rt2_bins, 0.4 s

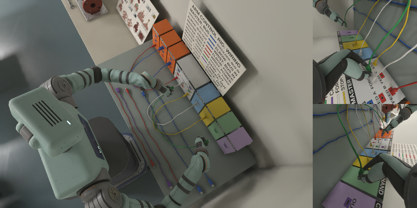R 545 -236 949, 63 -15 -76, 14 99 -9, 4, tips 12 27 105, 13 51 106, 6 37 53. L 540 119 950, 65 21 -73, -22 97 8, 5, tips 12 -26 104, 14 -51 105, 6 -37 53. Base. Camera 235 -243 2058, 16 28 -95, 87 -49 1

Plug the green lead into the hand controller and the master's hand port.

0 154 144 108 148 104 157 255 128 128 128 128 128 128 128 128 128 157 92 107 117 116 85 255 128 128 128 128 128 128 128 128 128 128 128 128
